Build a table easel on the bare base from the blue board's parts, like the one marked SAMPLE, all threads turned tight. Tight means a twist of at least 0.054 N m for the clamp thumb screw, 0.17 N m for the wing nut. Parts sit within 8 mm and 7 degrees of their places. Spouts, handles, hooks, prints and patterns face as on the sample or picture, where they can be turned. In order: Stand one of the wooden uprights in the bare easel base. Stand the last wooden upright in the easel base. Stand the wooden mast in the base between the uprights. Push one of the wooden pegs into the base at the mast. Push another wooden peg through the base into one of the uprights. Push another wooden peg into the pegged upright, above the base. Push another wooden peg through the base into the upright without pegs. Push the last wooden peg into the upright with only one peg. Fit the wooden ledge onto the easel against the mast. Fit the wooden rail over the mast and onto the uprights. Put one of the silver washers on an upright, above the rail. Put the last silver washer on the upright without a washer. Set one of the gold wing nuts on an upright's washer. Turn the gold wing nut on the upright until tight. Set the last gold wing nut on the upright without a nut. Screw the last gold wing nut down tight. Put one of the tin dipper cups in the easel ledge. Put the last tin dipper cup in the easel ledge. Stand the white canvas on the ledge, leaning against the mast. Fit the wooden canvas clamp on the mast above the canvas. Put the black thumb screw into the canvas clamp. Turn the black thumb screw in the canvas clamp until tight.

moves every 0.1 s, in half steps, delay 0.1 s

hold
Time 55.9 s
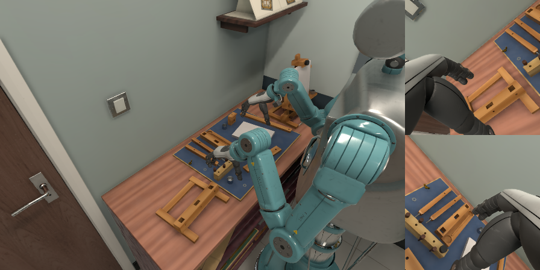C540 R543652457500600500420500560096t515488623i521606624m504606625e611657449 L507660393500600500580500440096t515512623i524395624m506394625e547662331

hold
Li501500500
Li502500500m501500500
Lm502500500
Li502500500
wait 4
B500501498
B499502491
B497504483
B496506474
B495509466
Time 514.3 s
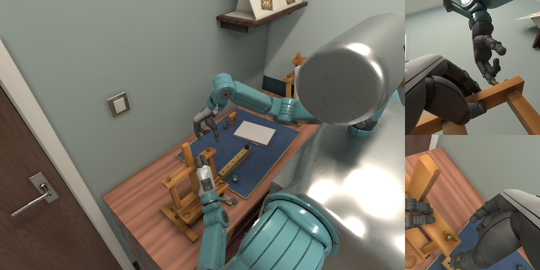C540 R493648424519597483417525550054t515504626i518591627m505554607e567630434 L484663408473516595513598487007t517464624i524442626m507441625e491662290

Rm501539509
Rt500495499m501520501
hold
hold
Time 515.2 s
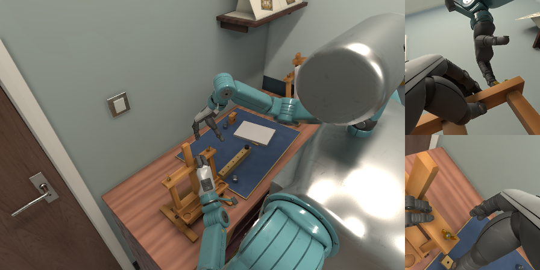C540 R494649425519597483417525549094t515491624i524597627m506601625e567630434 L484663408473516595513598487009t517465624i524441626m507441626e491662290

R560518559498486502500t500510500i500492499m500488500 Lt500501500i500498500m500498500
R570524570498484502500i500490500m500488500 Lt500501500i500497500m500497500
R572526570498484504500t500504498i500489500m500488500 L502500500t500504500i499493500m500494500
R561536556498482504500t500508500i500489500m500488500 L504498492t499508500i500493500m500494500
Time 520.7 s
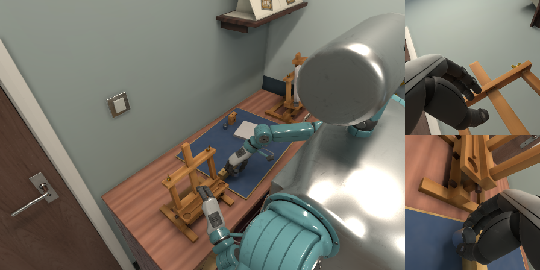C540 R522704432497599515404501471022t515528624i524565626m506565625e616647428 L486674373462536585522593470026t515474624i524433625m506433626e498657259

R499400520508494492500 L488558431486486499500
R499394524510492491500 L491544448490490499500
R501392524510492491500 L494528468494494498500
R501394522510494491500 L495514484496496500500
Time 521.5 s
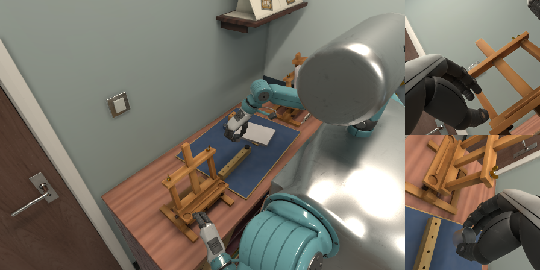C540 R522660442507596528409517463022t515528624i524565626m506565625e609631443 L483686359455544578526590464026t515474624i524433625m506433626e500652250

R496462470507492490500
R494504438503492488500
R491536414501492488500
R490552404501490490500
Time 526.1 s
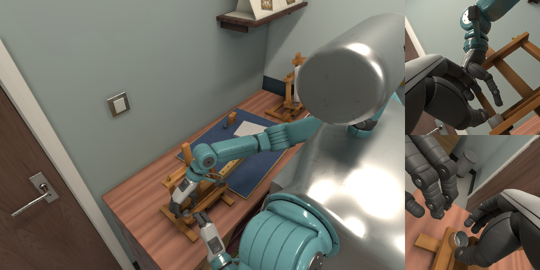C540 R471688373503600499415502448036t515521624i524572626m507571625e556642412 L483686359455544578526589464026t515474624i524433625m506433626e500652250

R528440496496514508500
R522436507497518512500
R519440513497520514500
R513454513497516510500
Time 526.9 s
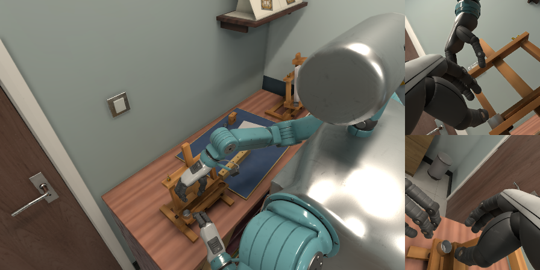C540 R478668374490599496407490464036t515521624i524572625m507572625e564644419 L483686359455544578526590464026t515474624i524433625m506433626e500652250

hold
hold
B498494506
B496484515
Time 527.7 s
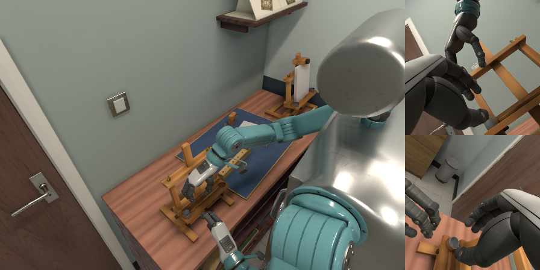C540 R485668373491600496411490456036t515521624i524572625m507572625e567643425 L492686359449544573529589466026t515474624i524433625m506433626e515652251

B488441557
B487438560
B487436561
B487437560
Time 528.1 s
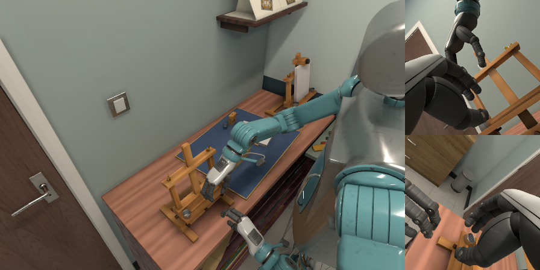C540 R500668374492600494420490441036t515521624i524572625m507572625e571643439 L509686361436544563535589472026t515474624i524433625m506433626e550652259

B488441557
B489447552
B490454545
B491463536
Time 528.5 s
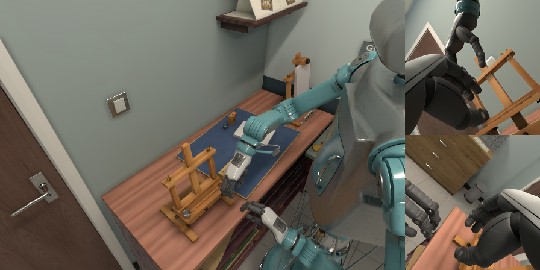C540 R514668378493599493431490428036t515521624i524572625m507572625e573644454 L526686367427544551539590478026t515474624i524433625m506433626e584652273

R500500498 B493472527
B496483516
hold
hold
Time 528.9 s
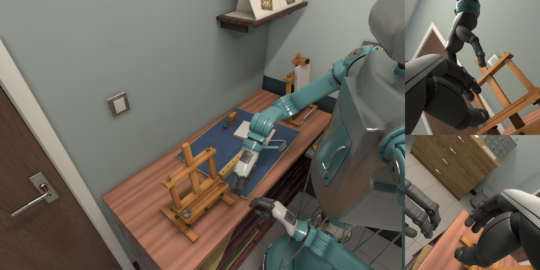C540 R520668380493599492437490423036t515521624i524572625m507572625e573644462 L532686370423544546540590481026t515474624i524433625m506433626e600652283

hold
hold
hold
hold
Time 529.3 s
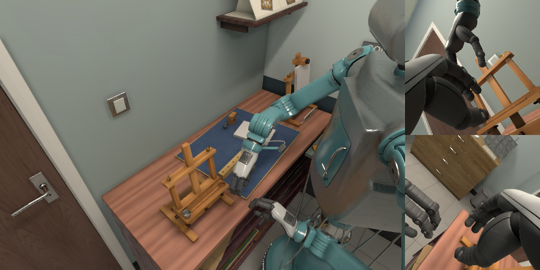C540 R520668380493599493436490423036t515521624i524572625m507572625e573644461 L532686370423544546540590481026t515474624i524433625m506433626e599652282

hold
R499502514500504500500
R500502536500508502500
R500506568500514502500
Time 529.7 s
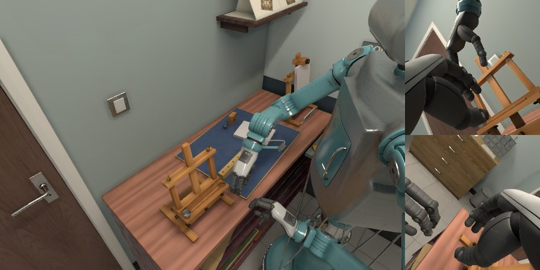C540 R520668382493599493435490425036t515521624i524572625m507572625e574644462 L532686370423544546540590481026t515474624i524433625m506433626e599652283

R499508590502520504500
R498510606502524504500
R499510610502524504500
R499510612502524504500
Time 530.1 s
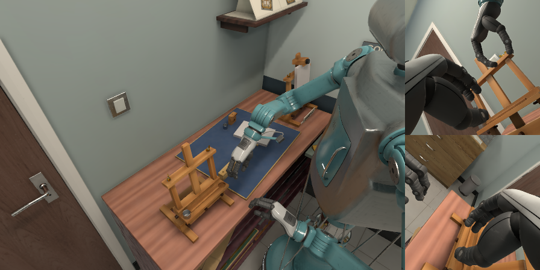C540 R520670402489599495425488435036t515521624i524572625m507572625e582645474 L532686370423544546540590481026t515474624i524433625m506433626e599652283

R499508612502526504500
R499508612502526504500
R499510612502524504500
R499512612502524504500
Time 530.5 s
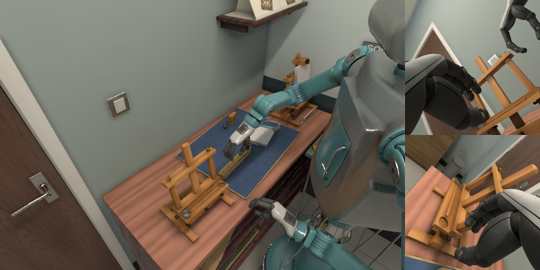C540 R519672426486599498415487450036t515521624i524572625m507572625e594644488 L532686370423544546540590481026t515474624i524433625m506433626e599652283

R497510612502526504500
R497510610502526504500
R499510610502524504500
R499510612502524504500
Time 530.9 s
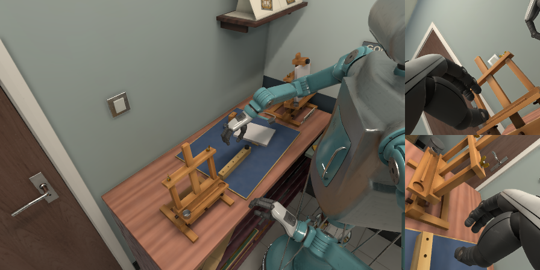C540 R519674449483598502407485466036t515521624i524572625m507572625e606640499 L532686370423544546540590481026t515474624i524433625m506433626e599652283

R499510612502526504500e544468535
R499510612502526504500
R497508612502526504500
R499510612502524504500
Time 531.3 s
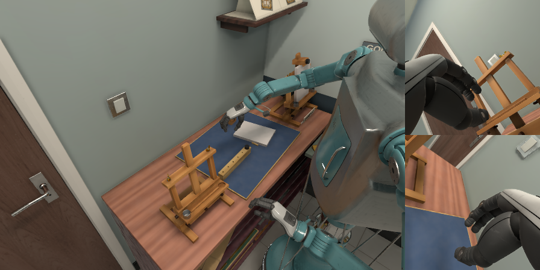C540 R518676474481598507403482483036t515521624i524572625m507572625e616634506 L532686370423544546540589481026t515474624i524433625m506433626e599652283

R499512610502524504500
R496520606504524502500
R494532601506524498500
R495552592506520492500
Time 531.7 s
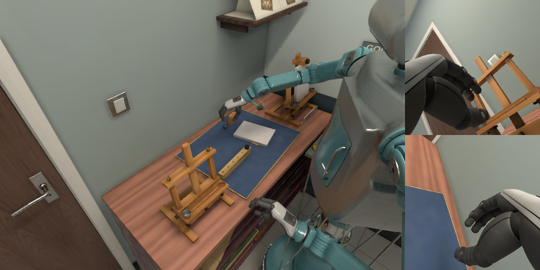C540 R518679497481597512402481500036t515521624i524572625m507572625e621630509 L532686370423544546540590481026t515474624i524433625m506433626e599652283

R493568585507518488500
R493576579507518484500
R491578579509518483500
R491576577509516483500
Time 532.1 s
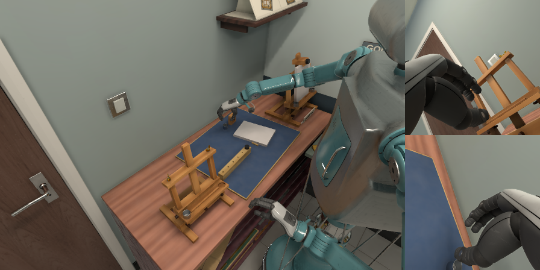C540 R517693516493598518401490513036t515521624i524572625m507572625e617633507 L532686370423544546540589481026t515474624i524433625m506433626e600652283

R492572571507514484500
R495554552505512488500
R496534532506508494500
R497516516
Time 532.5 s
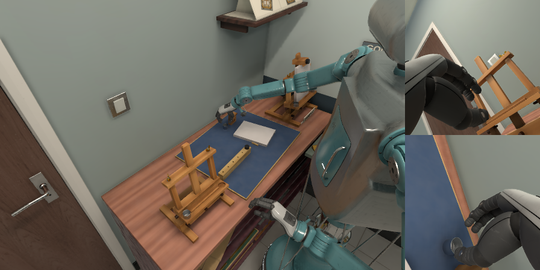C540 R516707529505597523403500523036t515521624i524572625m507572625e606637502 L532686370423545546540589481026t515474624i524433625m506433626e600652283

hold
R500500500500500498500
hold
R500500500500500500500
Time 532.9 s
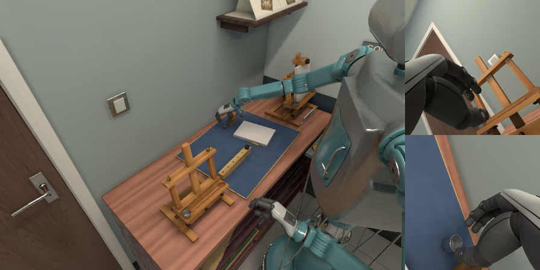C540 R516708530506597524403500524036t515521624i524572625m507572625e604637501 L532686370423544546540589481026t515474624i524433625m506433626e600652283

hold
hold
R500510502
R502522506
R502530508
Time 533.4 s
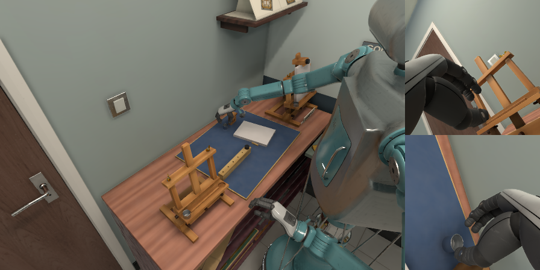C540 R516710531506597524403500524036t515521624i524572625m507572625e604637500 L532686370423544546540590481026t515474624i524433625m506433626e600652283

R500530508
R500528506
R500522506
R500516502
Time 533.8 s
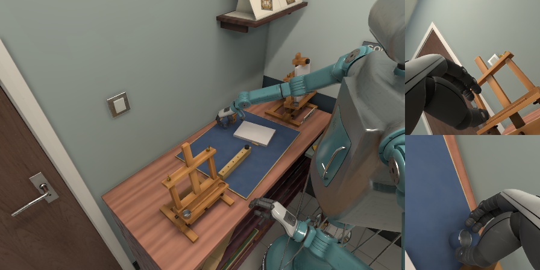C540 R517716532506597524403500523036t515521624i524572625m507572625e601639498 L532686370423544546540589481026t515474624i524433625m506433626e600652283

R500510502
hold
R500502500
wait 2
Rt500503500i500498500m500497500
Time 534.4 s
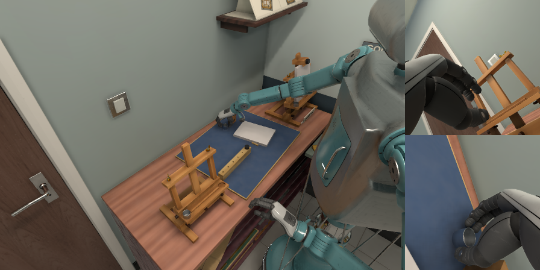C540 R517717533506597524403500523036t515521624i524572625m507572625e599640497 L532686370423544546540589481026t515474624i524433625m506433626e600652283

Rt500505500i500496500m500495500
Rt500505500m500495500
Rt500505500i500496500m500495500
Rt500505500i500496500m500495500
Ri500496500m500494500
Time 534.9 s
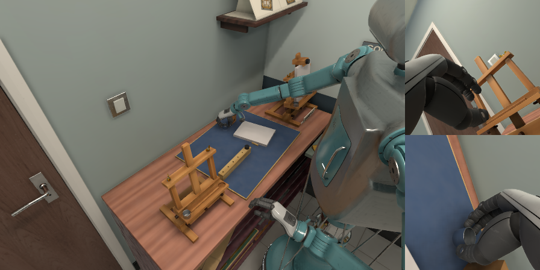C540 R517717533506597524403500523027t515526625i524568625m507567626e600640497 L532686370423544546540590481026t515474624i524433625m506433626e599652283

Rt500499500i500496501m500500499
Rt500504499i499500500m500498499
Rt501509498i499499499m500496498
Rt501511498
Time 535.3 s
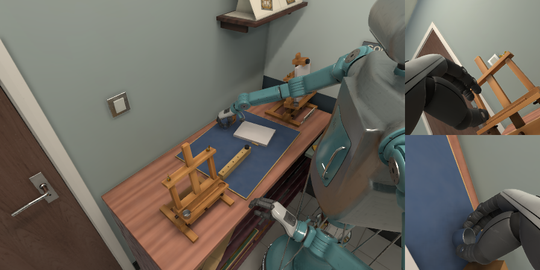C540 R517717533506597524403500523025t515526625i524565626m507566625e599640497 L532686370423544546540589481026t515474624i524433625m506433626e599652283

Ri500497499m500495499
Ri500496499
Rt500508498m499494498
hold
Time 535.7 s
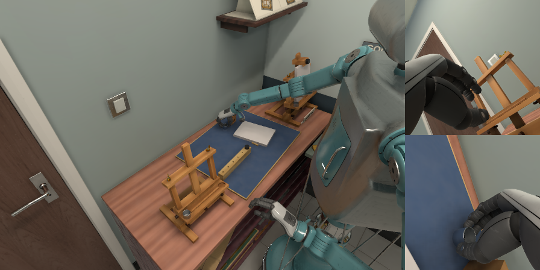C540 R517717533506597524403500524023t516529625i524566625m507566626e600640497 L532686370423544546540590481026t515474624i524433625m506433626e600652283

hold
R500492500 L502500500
R500480500 L504500502
R500464500
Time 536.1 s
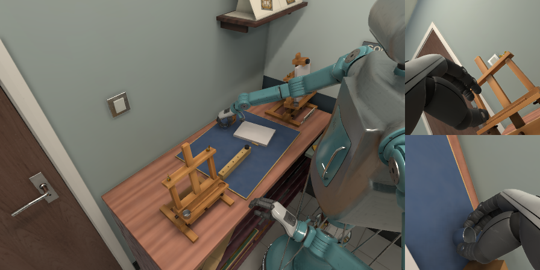C540 R517717533506597524403500523022t515528625i524566625m506565625e600639497 L532686370423544546540589481026t515474624i524433625m506433626e600652283

R502450498
R503444486498494500500
R504444468498488500500
R508452439498478500500e538478530
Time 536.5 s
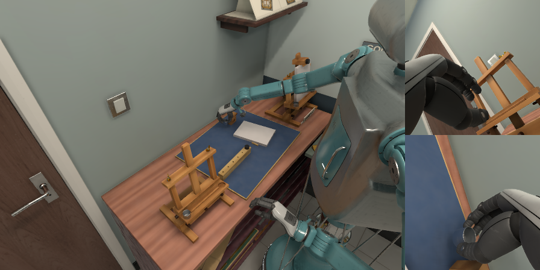C540 R517707531505597523402500522022t515528625i524566625m506565625e605637501 L532686370423544546540589481026t515474624i524433625m506433626e600652283

R513458415496468500500
R514462405496462500500
R514462403496462498500
R514462401496462498500
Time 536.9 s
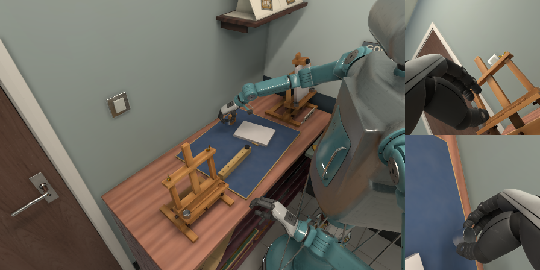C540 R519698516500597523400500501022t515528625i524566625m506565625e613632507 L532686370423544546540590481026t515474624i524433625m506433626e600653283

R514464401496462500500
R512468399496464500500
R512470397496464498500
R510470397496464498500
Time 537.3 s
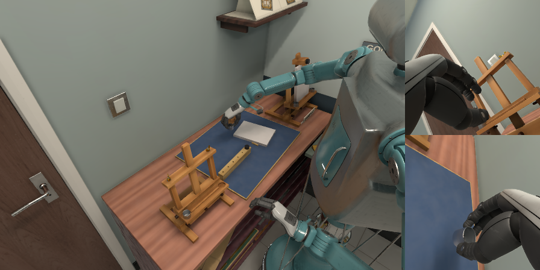C540 R522690495494598520403500475022t515528625i524566625m506565625e616630509 L532686370423544546540590481026t515474624i524433625m506433626e600653283

R508470395494466500500
R510472395496466500500
R510472395496466500500
R510472395496466498500
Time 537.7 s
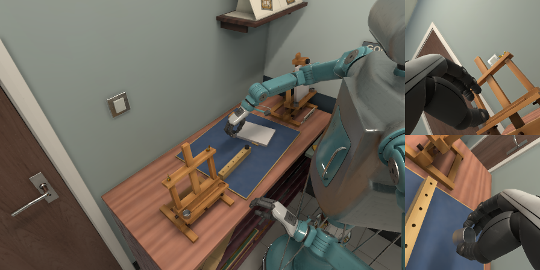C540 R523684472490598516413499451022t515529625i524566625m506565625e613630508 L532686370423544546540590481026t515474624i524433625m506433626e600653283

R510472397496466498500
R510472397496466500500
R508474397496466500500
R508474397496466500500
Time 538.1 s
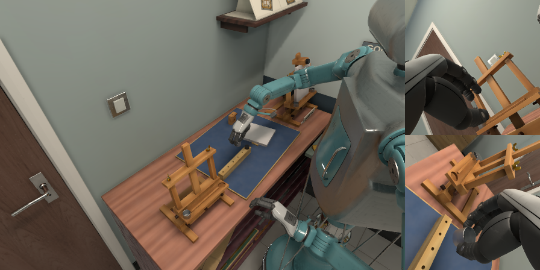C540 R525678450487599510428498431022t515529625i524566625m506565625e606633505 L532686370423544546540589481026t515474624i524433625m506433626e600653283

R504476400496466500500
R487492409496468498500
R463512418496470498500t499508498m501496499
R442530429498472500500
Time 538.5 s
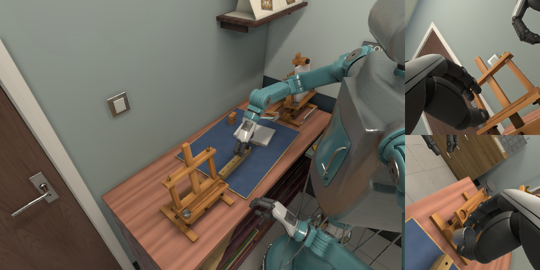C540 R525674429486599505447496415022t515529625i524566625m506565625e594636497 L532686370423544546540590481026t515474624i524433625m506433626e600653283

R430540436498472500500
R428544442496472500500
R433542448496474502500
R450532461498482502500
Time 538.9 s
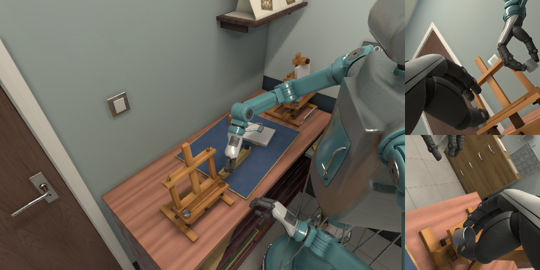C540 R512682414486599499466495406022t514529624i524566625m507565626e580638482 L532686370423544546540589481026t515474624i524433625m506433626e600653283

R467518476500490502500
R483510489500494500500
R496504498500498500500t502508498
R500500500
